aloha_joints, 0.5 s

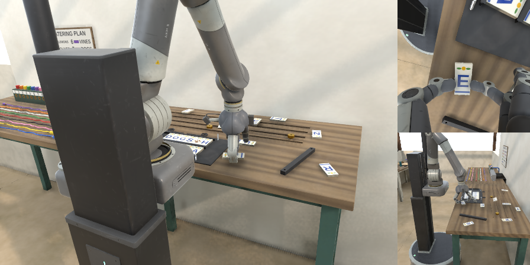R joints 86 11 60 145 -23 31 -38, 346 -142 896, 7 2 -100, 96 28 8, 27, tips 0 -28 157, 30 113 167, 0 22 159, -30 112 167. Torso joints 731. Base. Camera -538 -505 1382, 80 46 -38, 47 -88 -6
[1.510, 0.190, 1.047, 2.534, -0.400, 0.541, -0.662, 0.18, 0.000, -0.028, 0.157, 0.030, 0.113, 0.167, 0.000, 0.022, 0.159, -0.030, 0.112, 0.167, 0.731, 0.000, 0.000, 0.000]

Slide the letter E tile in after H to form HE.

[1.323, 0.093, 0.981, 2.506, -0.303, 0.546, -0.026, 0.08, 0.000, -0.024, 0.156, 0.030, 0.100, 0.174, 0.000, 0.017, 0.158, -0.030, 0.098, 0.175, 0.731, 0.000, 0.000, 0.000]
